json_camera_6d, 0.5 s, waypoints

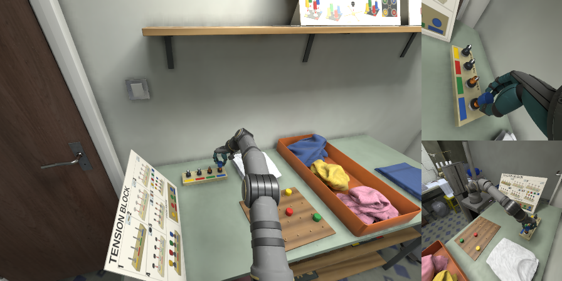R 48 112 891, 0 83 56, -79 -35 51, 24, tips 13 20 105, 20 56 106, 5 56 106. Base. Camera 1482, 0 -83 -56
{"arm": {"position": [0.048, 0.112, 0.891], "rotation": [-0.617, 0.440, -0.653, -0.787, -0.346, 0.511], "gripper": 0.024, "thumb": [0.013, 0.020, 0.105], "index": [0.020, 0.056, 0.106], "middle": [0.005, 0.056, 0.106]}, "base": [0.000, 0.000, 0.000]}

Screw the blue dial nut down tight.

{"arm": {"position": [0.047, 0.112, 0.891], "rotation": [-0.955, 0.165, -0.246, -0.296, -0.532, 0.793], "gripper": 0.006, "thumb": [0.014, 0.037, 0.101], "index": [0.019, 0.049, 0.104], "middle": [0.005, 0.052, 0.104]}, "base": [0.000, -0.001, 0.000]}
